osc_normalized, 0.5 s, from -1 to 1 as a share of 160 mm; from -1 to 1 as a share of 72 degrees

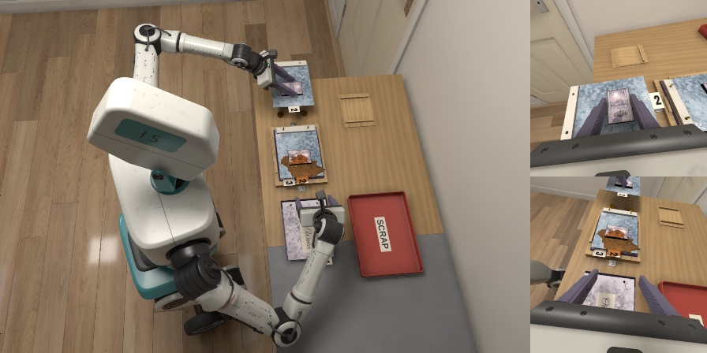R 466 -81 880, 19 62 -76, 96 -30 0, 96. L 576 357 892, 66 -21 -72, -30 -96 0, 55. Base. Camera 108 -504 2193, 17 39 -91, 93 -37 1

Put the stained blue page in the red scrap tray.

[0.122, 0.690, 0.033, -0.004, 0.003, 0.001, -0.49, 0.000, 0.000, 0.000, 0.000, 0.000, 0.000, 0.30, 0.000, 0.000, 0.000]
